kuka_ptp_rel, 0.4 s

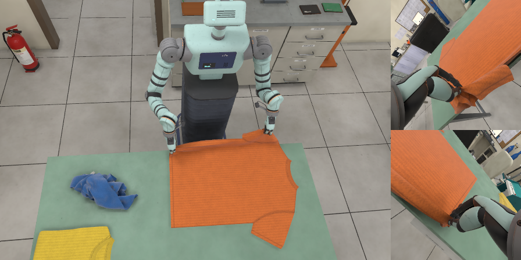R joints 14 22 -5 116 56 -115 56, 437 -259 882, -15 0 -99, 99 -1 -15, 0, tips 14 36 103, 19 47 106, 6 43 103. L joints 14 15 3 132 66 -138 63, 400 254 954, -7 0 -100, -100 1 7, 0, tips 12 -41 101, 18 -47 105, 1 -45 104. Torso joints 300. Base. Camera 1106 -287 2289, -48 10 -87, 10 99 6

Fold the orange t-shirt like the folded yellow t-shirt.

R: PTP_REL {A1 4.69, A2 -0.33, A3 0.64, A4 -5.21, A5 3.33, A6 -3.86, A7 1.15}
R: GRIP(0.3)
L: PTP_REL {A1 10.04, A2 1.10, A3 0.18, A4 -11.91, A5 -0.07, A6 0.89, A7 -0.67}
